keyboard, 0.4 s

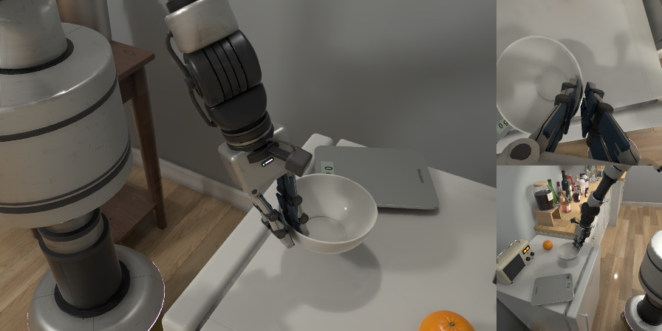R 56 507 473, 34 94 -10, -83 25 -50, 14. Camera 610, 0 64 77, 100 0 0

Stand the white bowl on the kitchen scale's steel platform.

> d57 r9 w64 q5 x14
